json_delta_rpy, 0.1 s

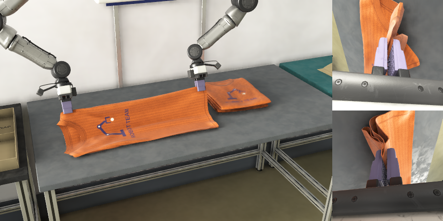R -71 -311 942, -45 0 -89, -89 -1 45, 4. L -82 309 941, -45 -1 -89, 89 2 -45, 6. Base. Camera -1640 406 1718, 84 -29 -46, -33 -94 -1

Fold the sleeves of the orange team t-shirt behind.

{"right": {"position": {"x": 4.8, "y": 0.2, "z": -7.1}, "rotation": {"roll": 0.1, "pitch": 0.6, "yaw": 0.0}, "grip": 0.06}, "left": {"position": {"x": 5.0, "y": 0.1, "z": -7.3}, "rotation": {"roll": 0.1, "pitch": 0.4, "yaw": 0.0}, "grip": 0.06}}
